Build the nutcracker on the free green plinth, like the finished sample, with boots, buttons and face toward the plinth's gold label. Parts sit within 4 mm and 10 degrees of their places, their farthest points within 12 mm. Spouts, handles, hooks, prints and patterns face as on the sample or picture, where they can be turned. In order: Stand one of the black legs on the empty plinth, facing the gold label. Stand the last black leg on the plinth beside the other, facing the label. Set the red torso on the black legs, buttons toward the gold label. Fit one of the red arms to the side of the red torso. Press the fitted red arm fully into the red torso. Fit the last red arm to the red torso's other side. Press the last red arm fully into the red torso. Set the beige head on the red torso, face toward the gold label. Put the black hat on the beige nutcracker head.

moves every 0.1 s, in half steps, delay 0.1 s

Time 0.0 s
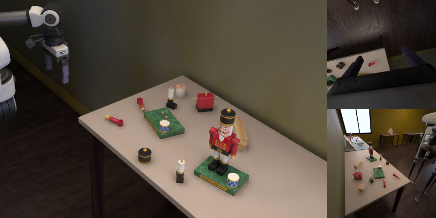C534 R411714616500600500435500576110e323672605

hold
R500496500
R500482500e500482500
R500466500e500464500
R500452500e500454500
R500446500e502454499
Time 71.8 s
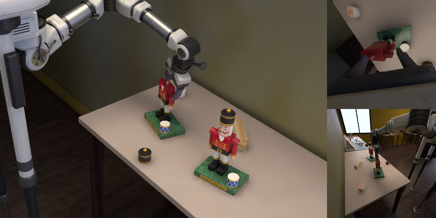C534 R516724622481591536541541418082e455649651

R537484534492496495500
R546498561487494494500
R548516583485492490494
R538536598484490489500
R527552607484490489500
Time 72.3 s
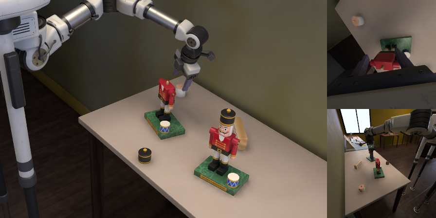C534 R526723634484595528546532417073e454652653

R515562610481490488500
R508566607483492487497
R506570606483492487500
R504570603484490489500
R501564595487490489500
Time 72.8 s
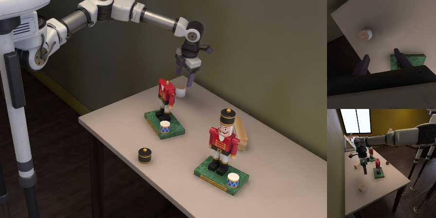C534 R530738662493599511555513418070e446665662

R501554579488494488500
R500538558492496491500
R501524537495496496500
R502510515499498498500
hold
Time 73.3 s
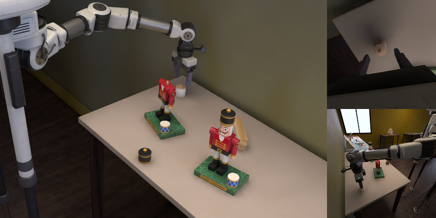C534 R530751681500600500561501421070e443676665

R500498500
hold
R500502500
R498514501
R498528501
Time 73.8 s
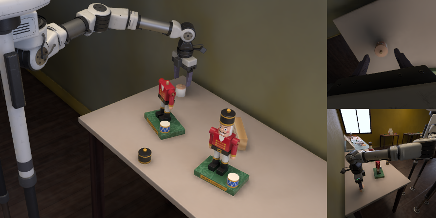C534 R531751681500600501561501421070e443677665

R499548503499500498500
R501558502
R498552501
R500532500
R500514500
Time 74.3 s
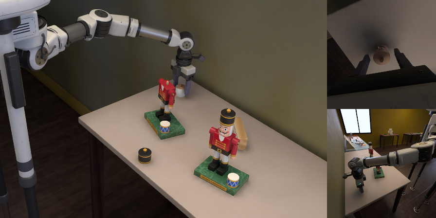C534 R530763682501600500561500421070e444683664

hold
hold
R500500500500500500460
R500500500498500501460
R500500500498500501460
R500500500500500500500
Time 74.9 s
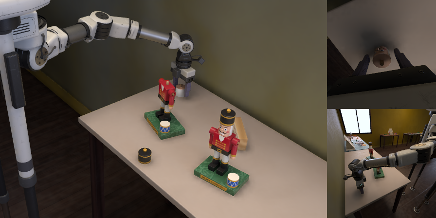C534 R530765682500600500561500421070e444684664

hold
R500500500500500500460
R500500500500500500460
R500500500500500500490
R500500500500500500490
R500500500500500500490
hold
